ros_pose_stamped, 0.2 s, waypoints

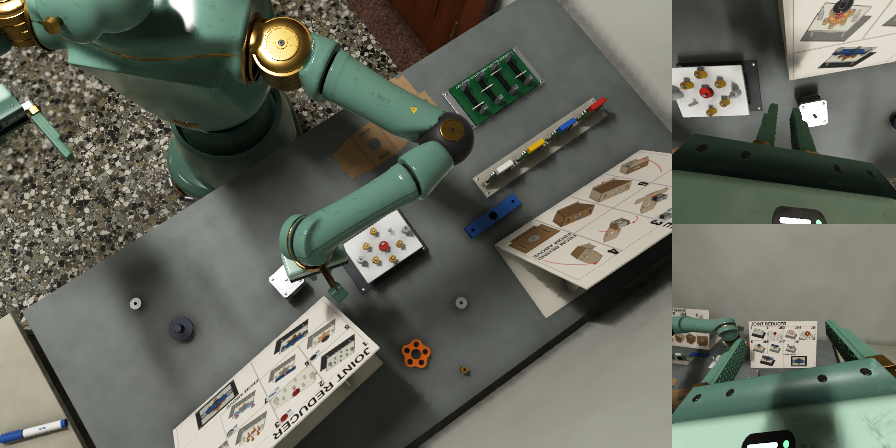R 440 -32 520, 60 78 -14, 79 -57 22, 110. L 443 361 147, 10 9 -99, 49 -87 -3, 19. Base. Camera 588 420 1241, -22 -4 -98, -18 98 0
right_pose: {position: {x: 0.4397, y: -0.0320, z: 0.5196}, orientation: {x: -0.637, y: -0.408, z: -0.615, w: 0.222}}
right_gripper: {position: 0.1100}
left_pose: {position: {x: 0.4433, y: 0.3615, z: 0.1467}, orientation: {x: -0.965, y: -0.253, z: -0.059, w: 0.030}}
left_gripper: {position: 0.0187}
base: {forward: 0.0000, left: 0.0000, turn_left: 0.000}

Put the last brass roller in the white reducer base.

left_pose: {position: {x: 0.4430, y: 0.3705, z: 0.1461}, orientation: {x: -0.964, y: -0.257, z: -0.063, w: 0.030}}
base: {forward: 0.0001, left: 0.0000, turn_left: 0.000}
